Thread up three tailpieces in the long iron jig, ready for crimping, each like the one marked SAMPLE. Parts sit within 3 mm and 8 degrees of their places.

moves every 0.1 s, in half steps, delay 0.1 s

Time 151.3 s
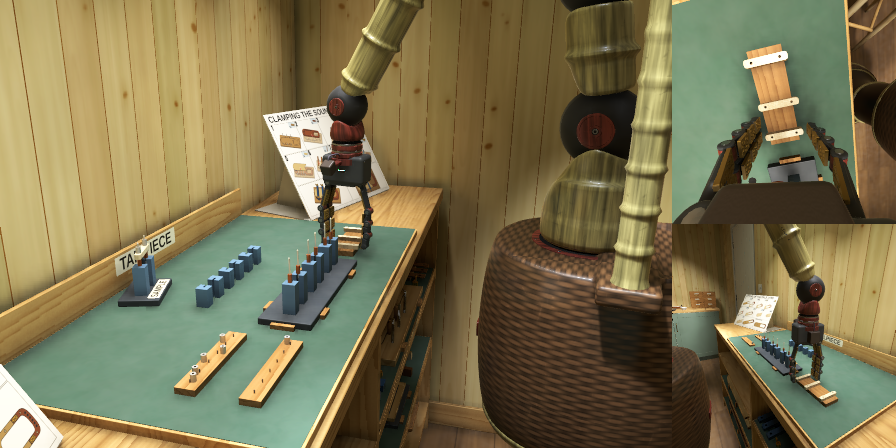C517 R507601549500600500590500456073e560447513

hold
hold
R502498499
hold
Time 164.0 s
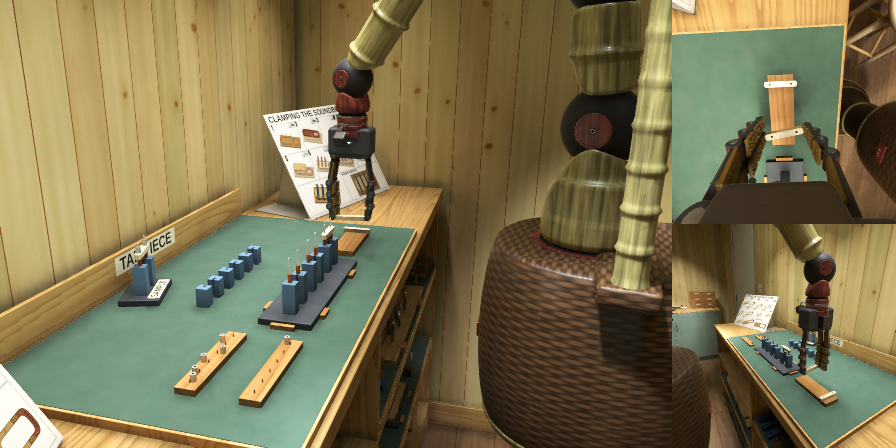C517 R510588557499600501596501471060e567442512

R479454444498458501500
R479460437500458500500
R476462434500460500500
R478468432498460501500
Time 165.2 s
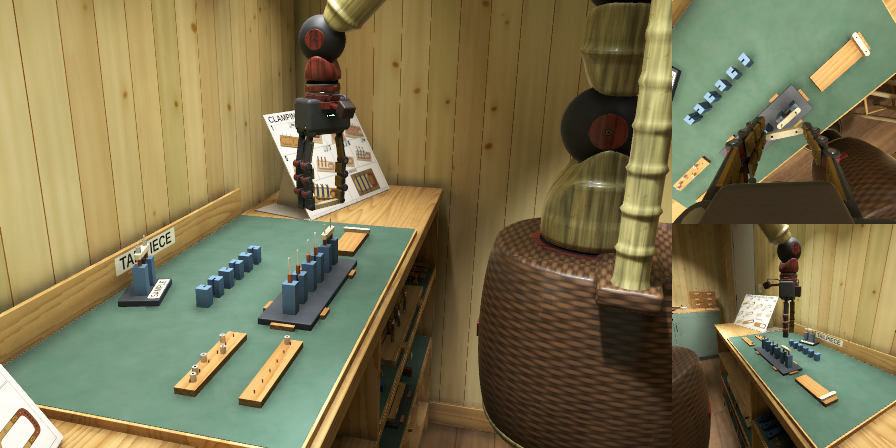C517 R495569516500600500582500557060e573434492

R474496428498460501500
R476506432498460501500
R480516439498460501500
R489524459498460501500
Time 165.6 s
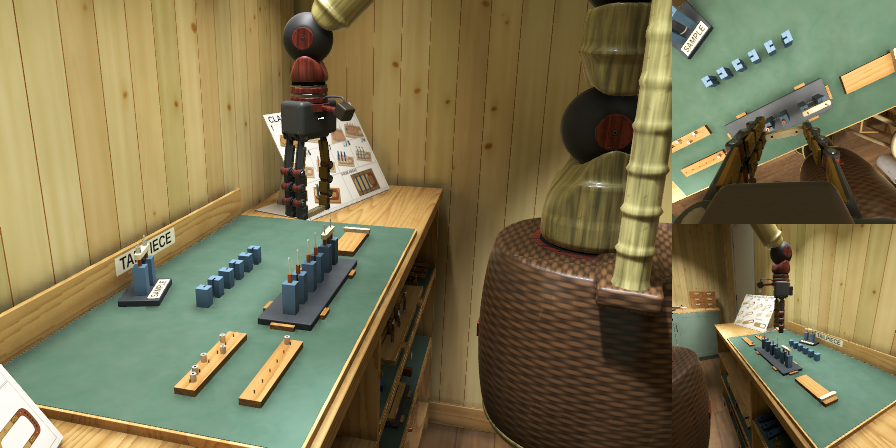C517 R490569503500600500565500576060e571434488

R496524482499464503500
R503514497499476503500
hold
hold
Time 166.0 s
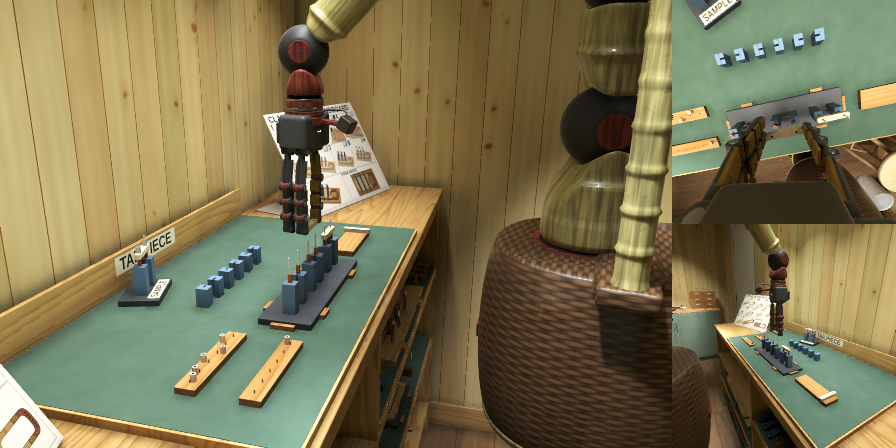C517 R488574497500600500545500589060e567436487

hold
hold
hold
hold
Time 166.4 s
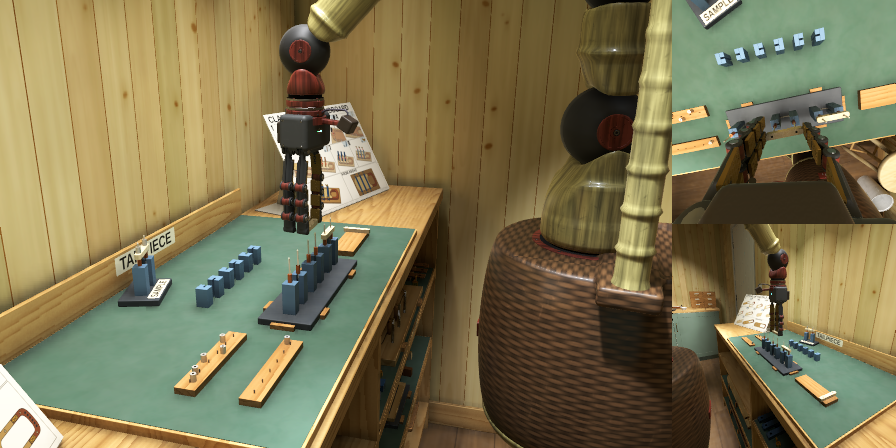C517 R488574497499600500544500590060e567436487

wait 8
R504498501
R506502500
R506506500500502500500
R506510498
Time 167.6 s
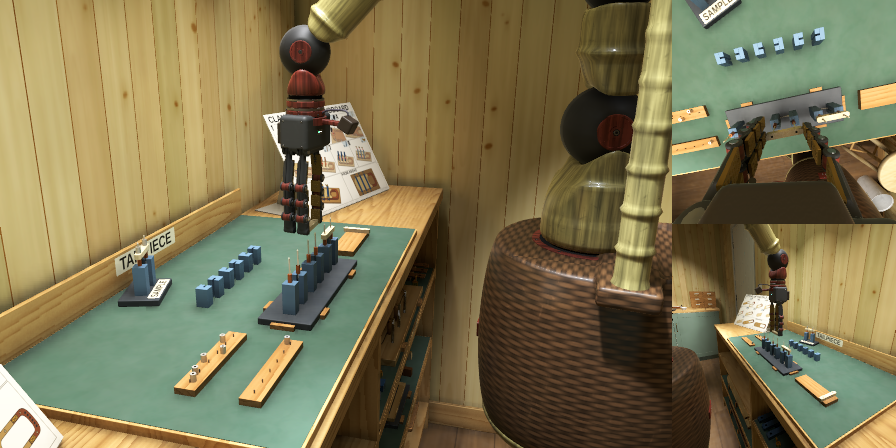C517 R488574497500600500544500590060e567436487

R504510499
R503510501
R503508501
R503508501
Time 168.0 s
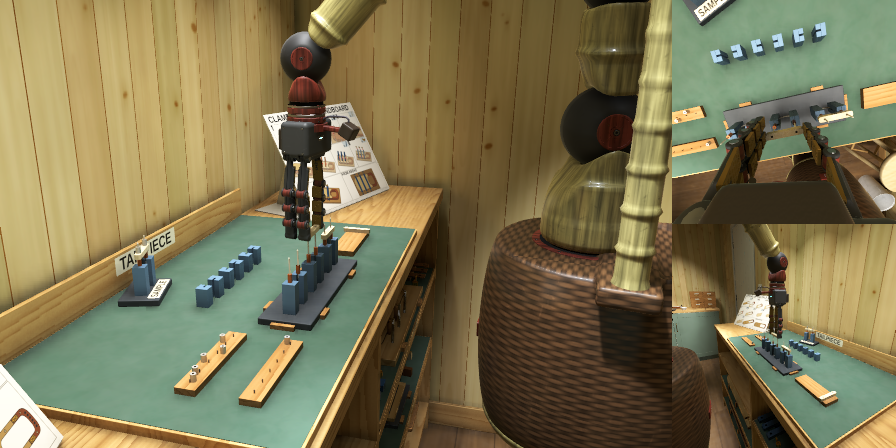C517 R489577497500600500545500589060e566437487

R504508501
R504508501
R504508501
R503508501
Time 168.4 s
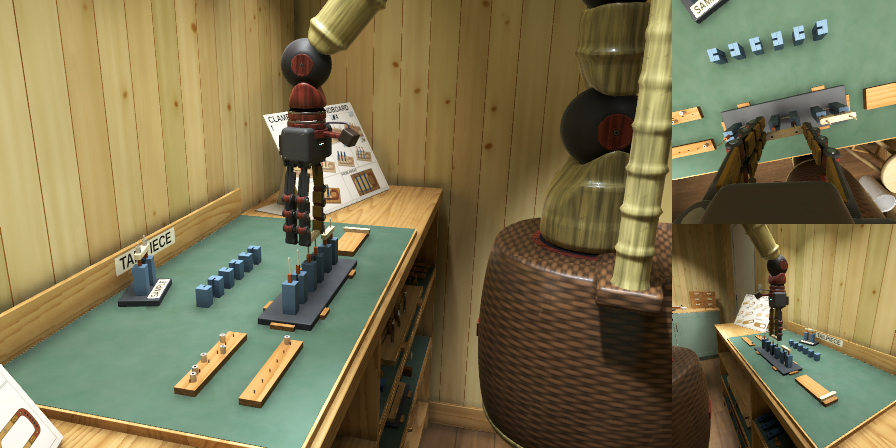C517 R489579497500600500545500589060e565437487

R503510501
R503510503
R505510503
R504508501
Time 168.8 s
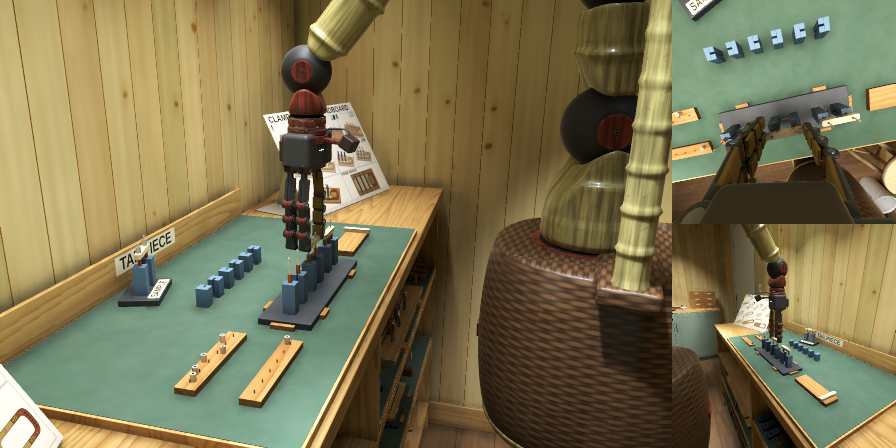C517 R489582497500600500545500589060e563438487

R504508501
R503504501
R503502501500500500512
hold
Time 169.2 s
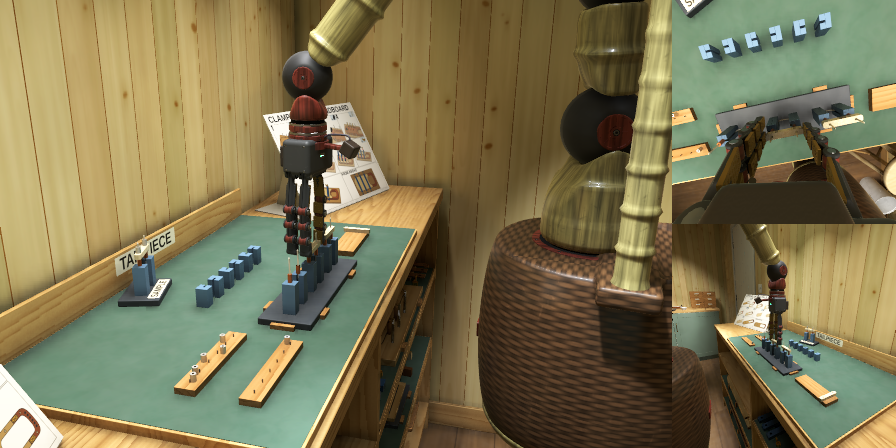C517 R489584497500600500545500589060e562439487

hold
hold
hold
hold
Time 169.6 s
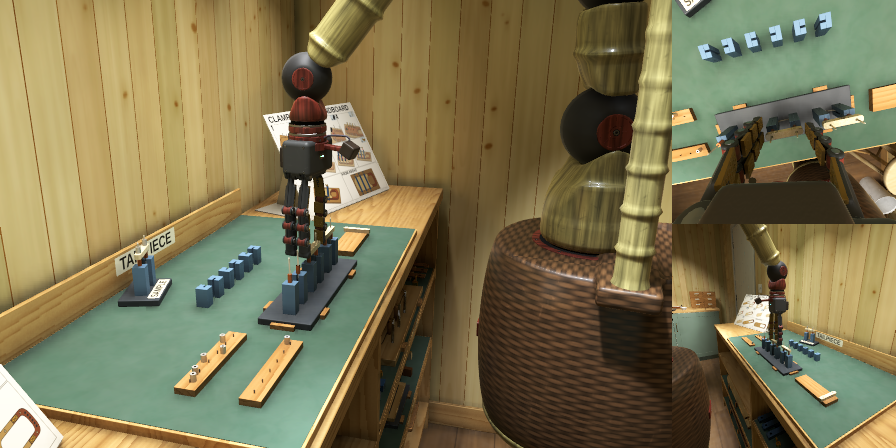C517 R489584497500600500545500589071e562439487

hold
hold
R503480501
R503462503500502500500
R508440516500516500500
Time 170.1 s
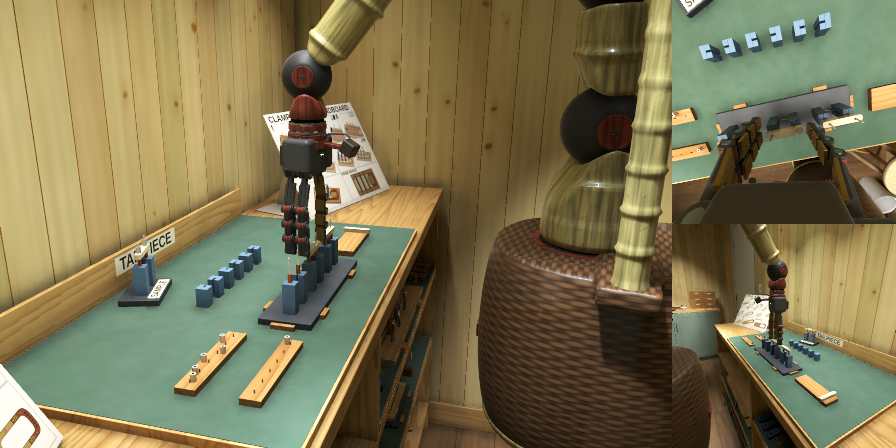C517 R489582497500600500545500589072e562439487

R515432533500530500500
R521440558500538500500
R527460577500540500500
R531484589499542498500
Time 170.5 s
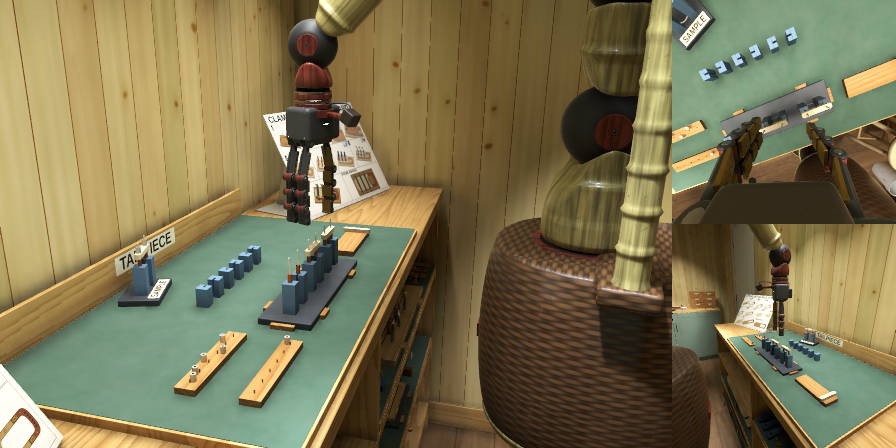C517 R492571505500600500562500578072e571434488

R530496591502542499500
R530508591502540499500
R531512589502540499500
R533518588502540499500
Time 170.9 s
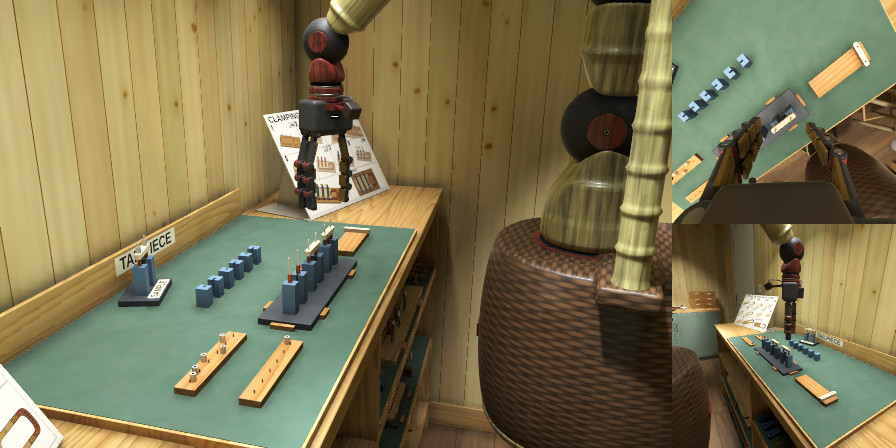C517 R497571524499600499582501557072e573434494

R533520588502540499500
R531524589502540499500
R531526587502542499500
R531528587502542499500
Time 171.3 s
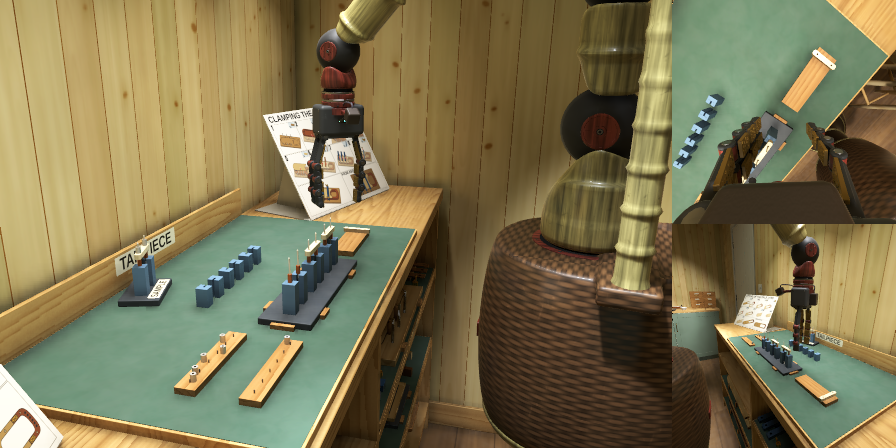C517 R503575541500600500595501532072e572436501

R532530586502540499500
R531530587502540499500
R532532584502540499500
R529532583502540499500
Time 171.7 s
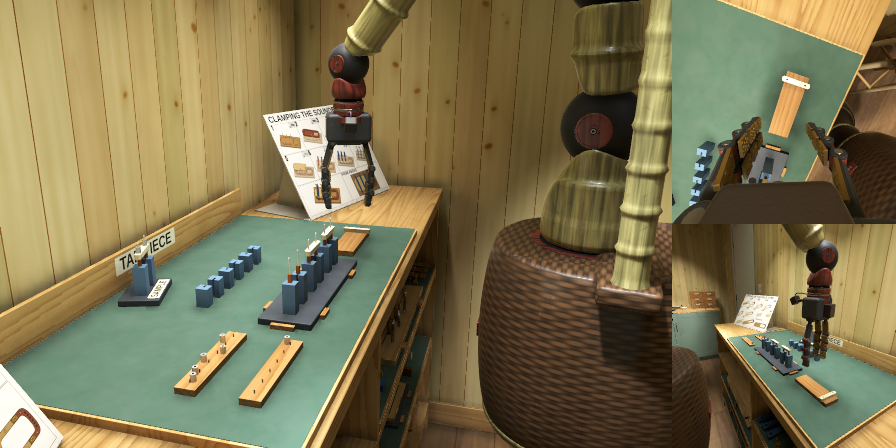C517 R509582558500600499600500503072e569439510

R528536579502540499500
R525542570502540499500
R523546556502540499500
R515540533502540499500
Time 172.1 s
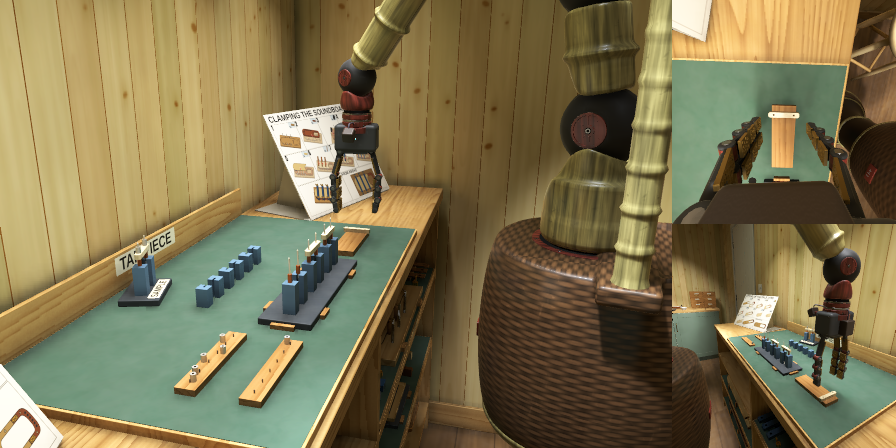C517 R513588572500600499598500479072e567445520

R508532512502536499500
R502518499503524501500
hold
hold
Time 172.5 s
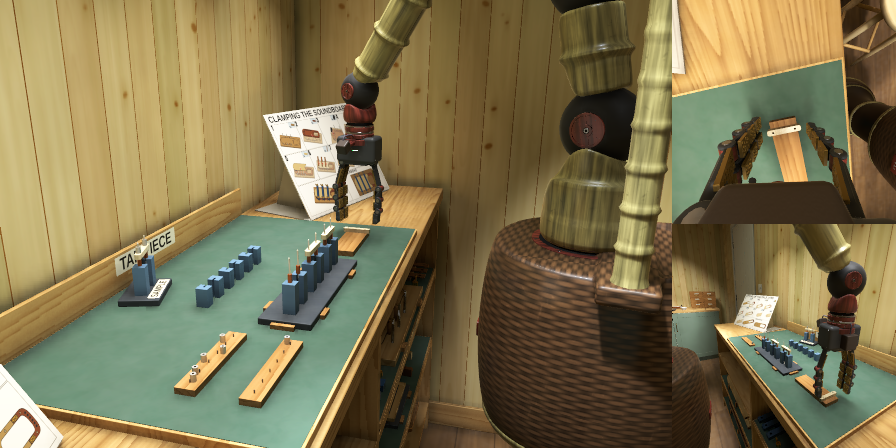C517 R515595577500600499590499456072e565449525

hold
hold
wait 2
R499496496
hold
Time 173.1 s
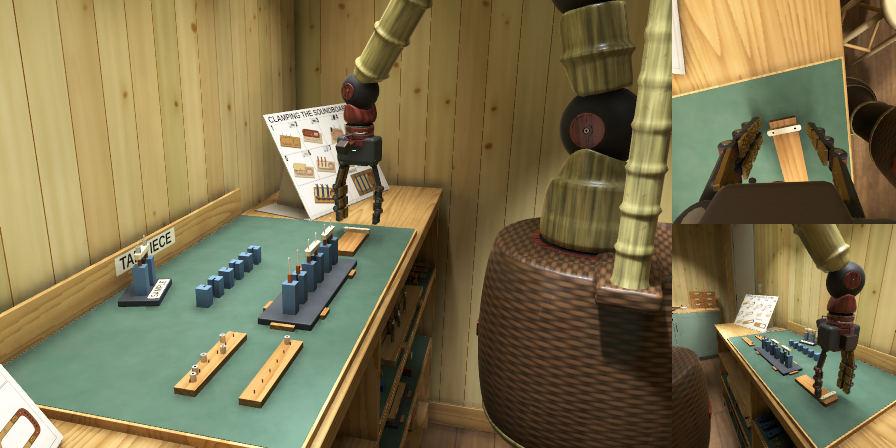C517 R515596577500600500589500455072e565449525

hold
hold
R501498497
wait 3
R501506497
R501516497
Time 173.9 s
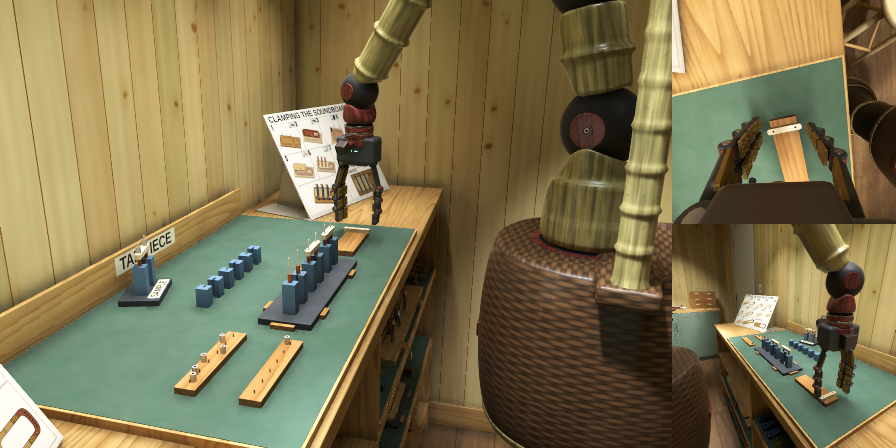C517 R515596576500600500589500455072e565449525

R501522497
R502520499500500500481
R503514497
hold
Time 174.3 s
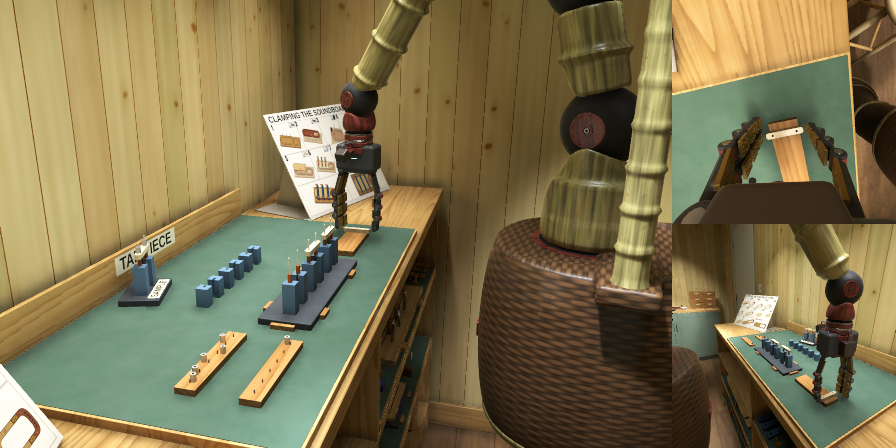C517 R515600576500600500589500455072e563451527

R501498497
hold
hold
hold
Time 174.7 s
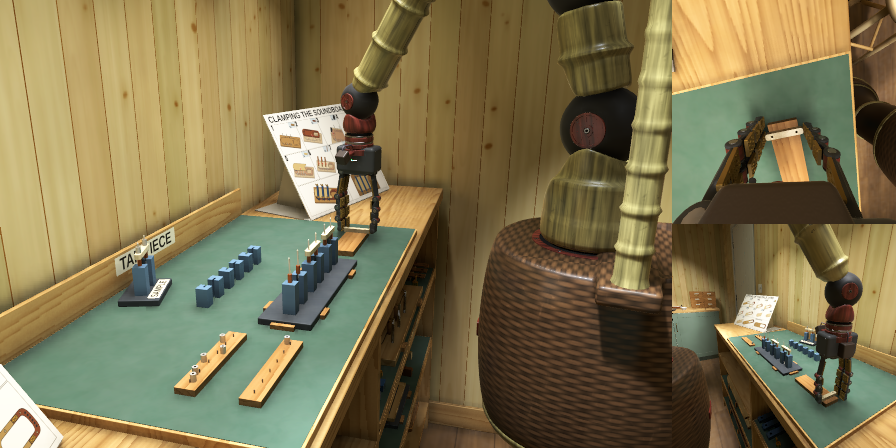C517 R515601576500600500589500455061e563451527

hold
hold
R501482497500500500490
R500462494500498500500
R496434480500484500500
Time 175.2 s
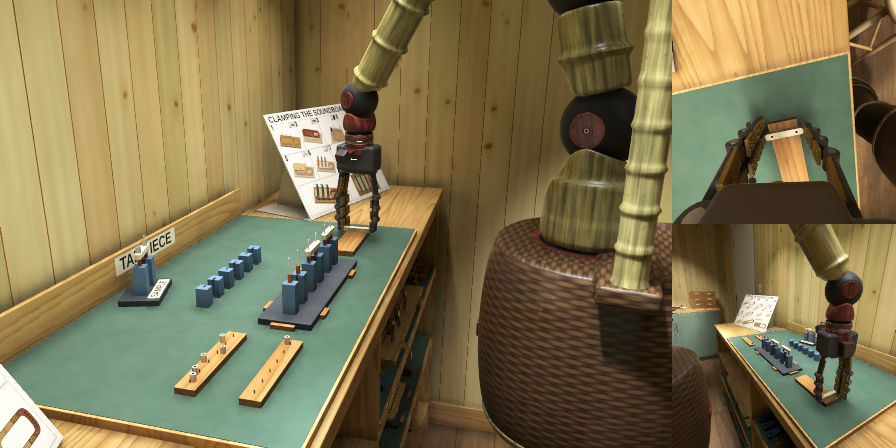C517 R515599576500600500589500455060e563451527

R489422459499470498500
R479420435500462500500
R472432414500460500500
R468446401499460498500
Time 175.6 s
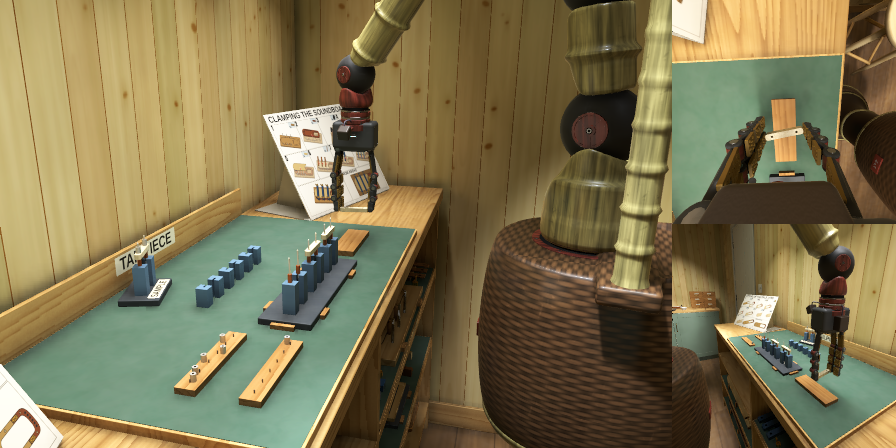C517 R512585567500600501597500475060e568443518

R466458395497458499500
R464468392497458499500
R464472392498460501500
R466474389498460501500
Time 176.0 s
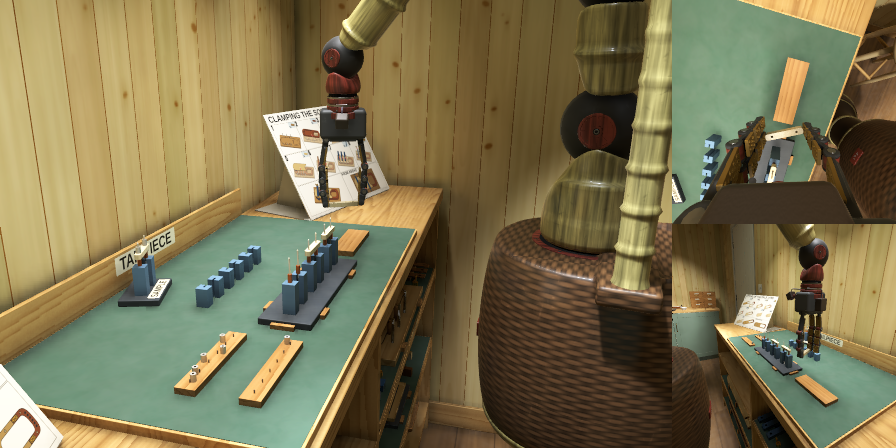C517 R505577546501600501600499503060e570438505

R466476389496458501500
R466480389496458501500
R466482389498460501500
R466484389498460501500
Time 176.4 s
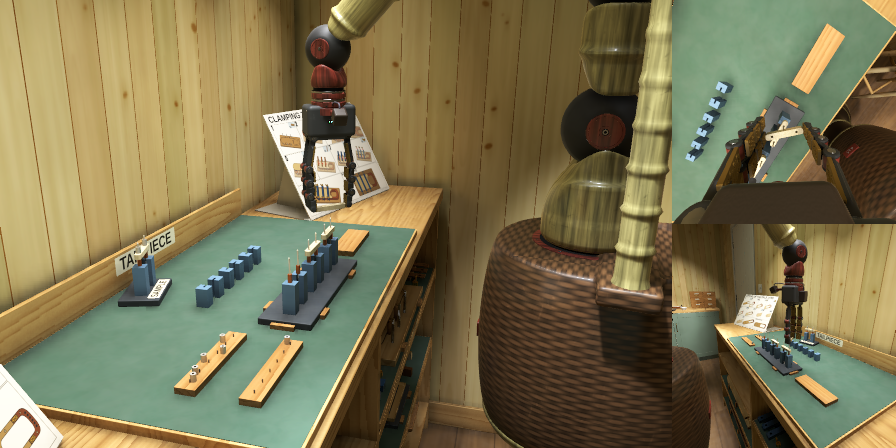C517 R497573524500600501595499531060e572435496

R466486389498458501500
R466488389496458501500
R465490387497458499500
R465494387497460499500
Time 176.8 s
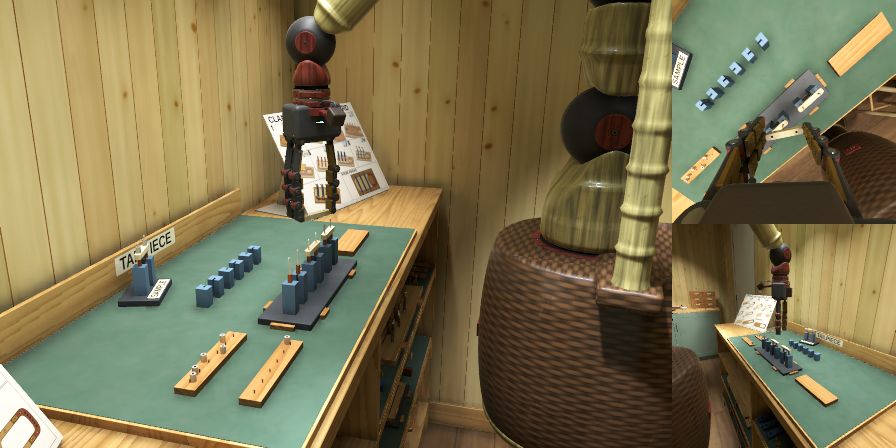C517 R491571504500600501584499554060e571434488

R464498392498460501500
R471504404496460501500
R476508420496458501500
R485514448496458501500
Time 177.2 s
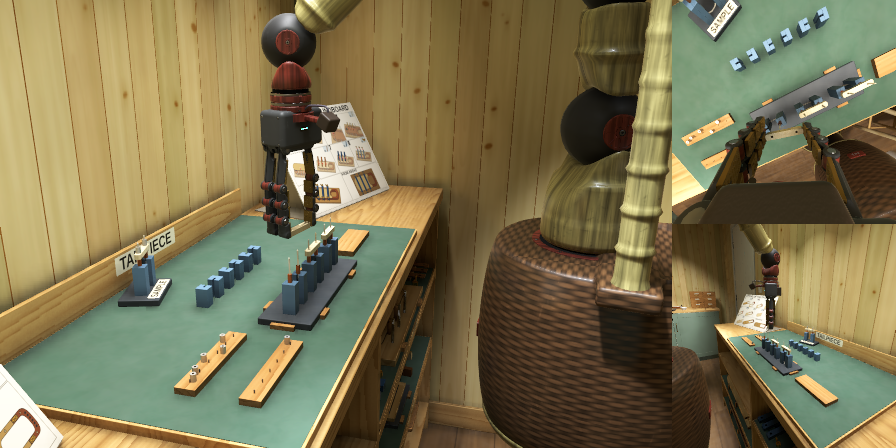C517 R483571480501600501563499578060e566436481

R493518471498462501500
R499514490498476501500
hold
hold
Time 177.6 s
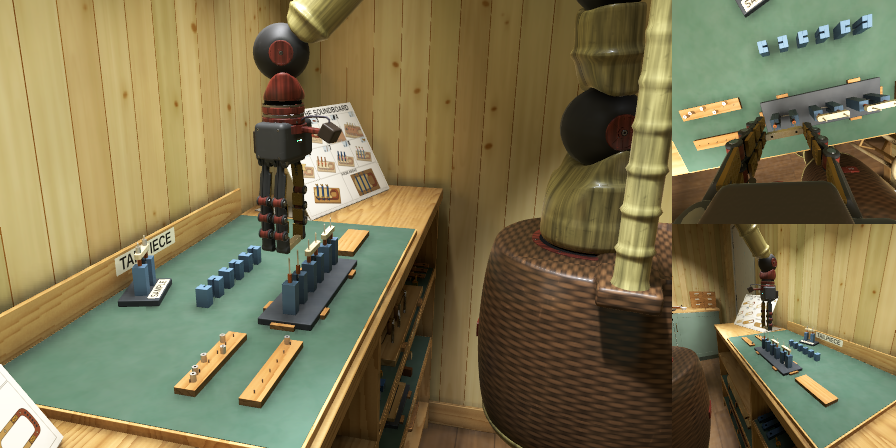C517 R481574474501600500544500590060e562438479

hold
hold
hold
R505496503
hold
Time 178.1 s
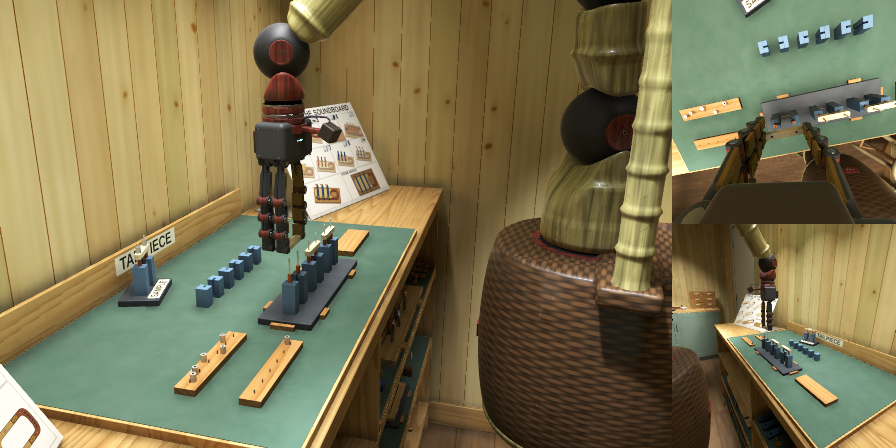C517 R481574474500600500544500590060e562438479

hold
hold
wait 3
R504498501
R504504501
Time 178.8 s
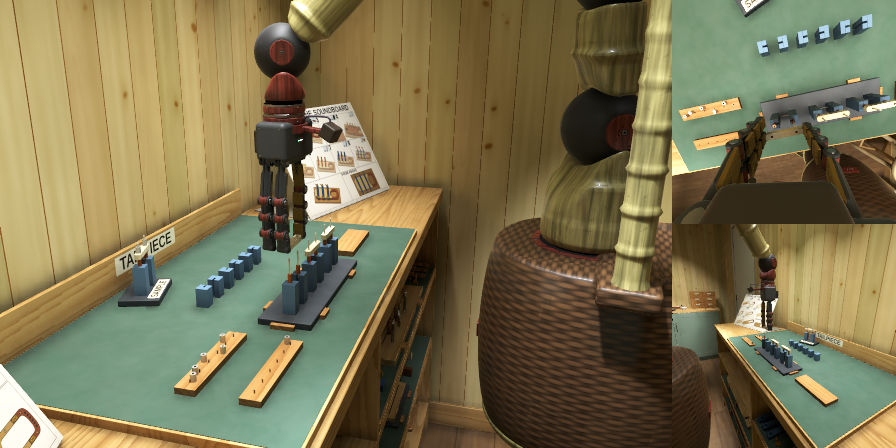C517 R481574475501600500544500590060e562437479

R504508499
R504508499
R504508499
R504510501
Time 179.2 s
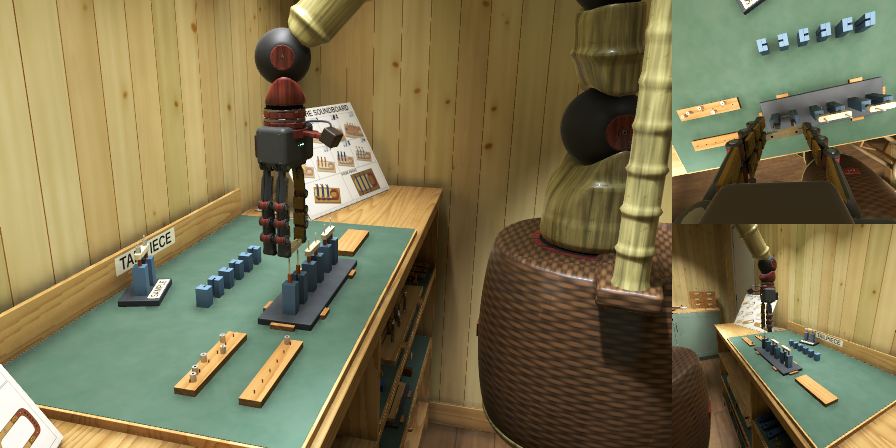C517 R482576474501600500544500590060e562438479

R503510501
R503508501
R503508501
R504510501
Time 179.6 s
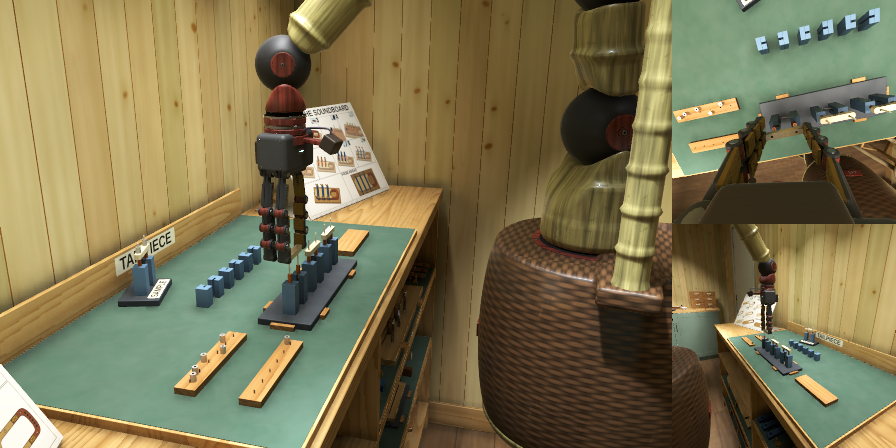C517 R482578474501600500544500590060e560439479

R504510501
R504508501
R503508503
R503508503
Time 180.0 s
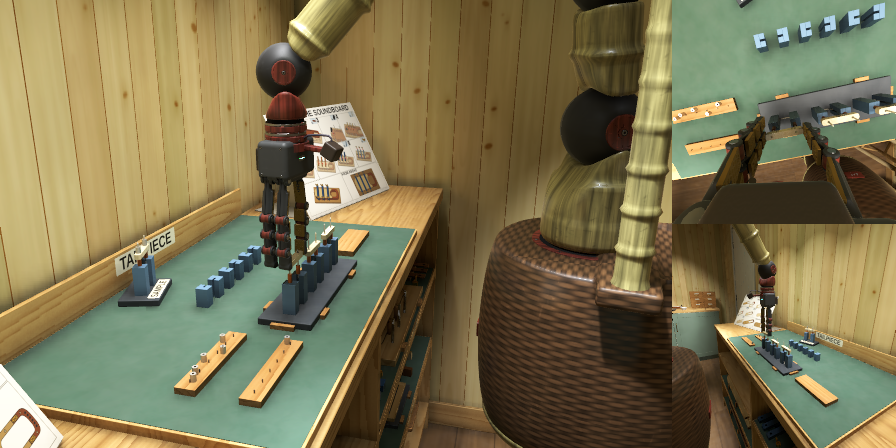C517 R482581474501600500544500590060e559440479

R503508501
R504508501
R504508501
R504506501
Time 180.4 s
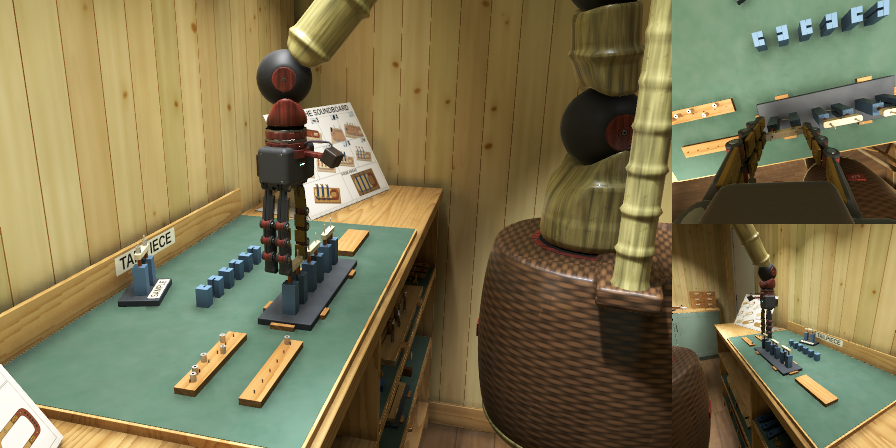C517 R482583474501600500544500590060e558441479

R503500501500500500512
R503498501
hold
hold
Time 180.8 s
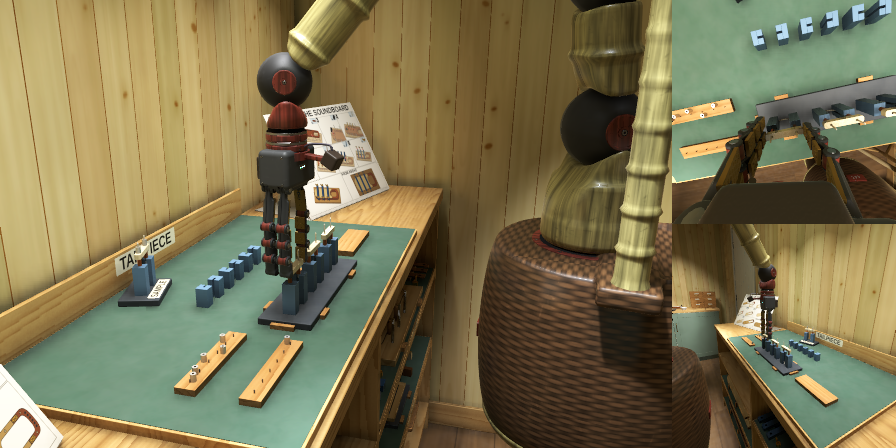C517 R482584475501600500544500590060e557441478

hold
hold
hold
hold
R502478499500500500460
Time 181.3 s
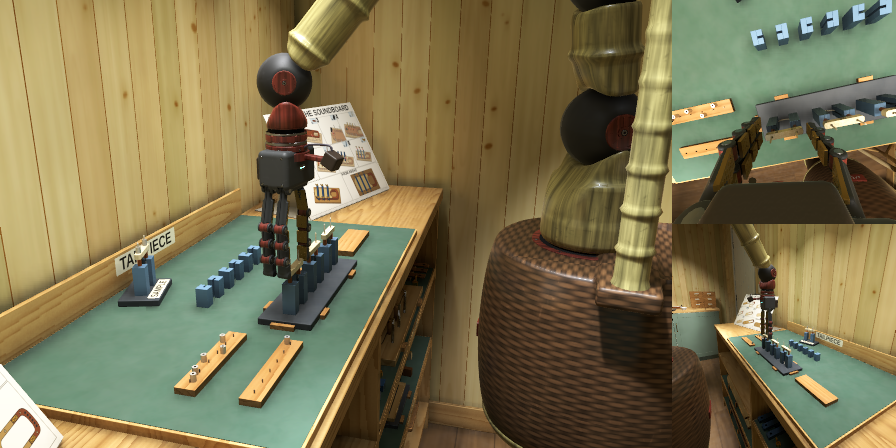C517 R482584475501600500544500590072e557441478

R503460495500500500460
R502444474501502502460
R502446449500506500500
R499470414500506500500
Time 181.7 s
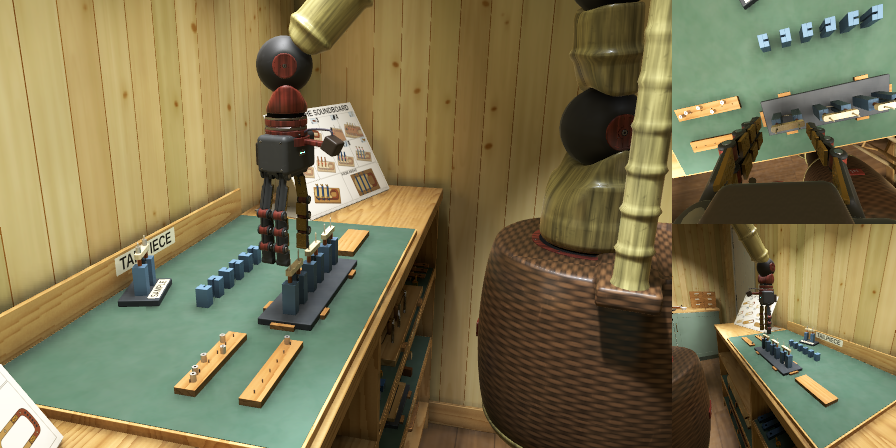C517 R482577471500600500545500589070e561439478

R497506394500506500460
R497544394500506500460
R497566408498506501464
R499578439498506501500
